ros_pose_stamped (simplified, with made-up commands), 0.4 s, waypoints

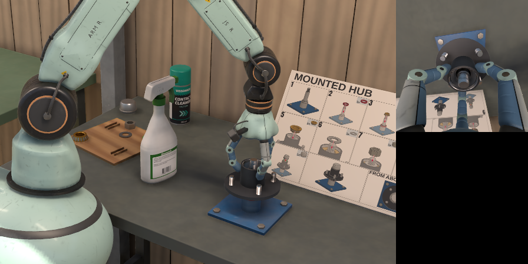R 293 -328 120, 0 0 -100, 61 79 0, 52, tips 0 -31 146, 31 18 146, -29 18 146. Base. Camera -923 -937 856, 76 48 -43, 54 -84 2
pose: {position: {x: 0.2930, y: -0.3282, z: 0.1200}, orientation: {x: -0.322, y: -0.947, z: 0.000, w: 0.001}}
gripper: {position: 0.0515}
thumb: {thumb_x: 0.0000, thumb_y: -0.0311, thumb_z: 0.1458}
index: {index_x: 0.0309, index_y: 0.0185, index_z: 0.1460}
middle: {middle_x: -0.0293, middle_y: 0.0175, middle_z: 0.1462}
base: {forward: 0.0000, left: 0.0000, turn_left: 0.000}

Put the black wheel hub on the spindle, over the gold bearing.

pose: {position: {x: 0.2932, y: -0.3273, z: 0.1078}, orientation: {x: -0.322, y: -0.947, z: 0.000, w: 0.001}}
gripper: {position: 0.0365}
thumb: {thumb_x: 0.0000, thumb_y: -0.0009, thumb_z: 0.1311}
index: {index_x: -0.0072, index_y: -0.0044, index_z: 0.1237}
middle: {middle_x: 0.0087, middle_y: -0.0054, middle_z: 0.1230}
base: {forward: 0.0000, left: 0.0001, turn_left: 0.000}
